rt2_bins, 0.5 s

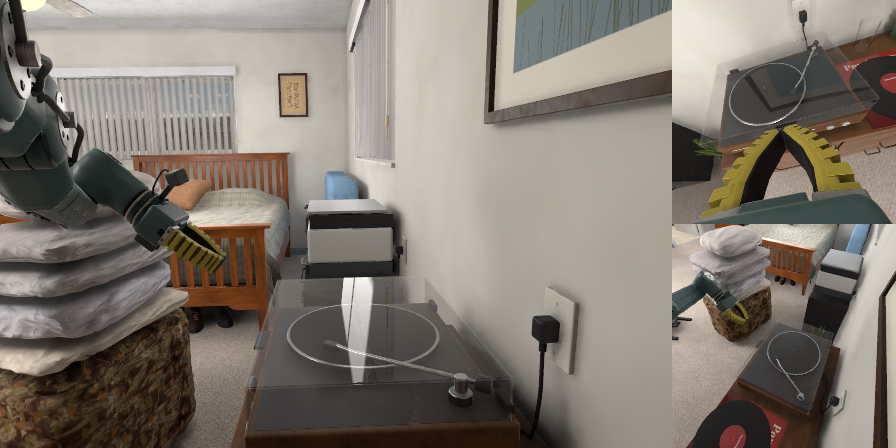R 493 -30 235, -1 -77 -64, -100 1 0, 0. Camera -190 -201 415, 98 -4 -17, -4 -100 -2

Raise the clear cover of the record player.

0 130 131 126 127 129 129 254
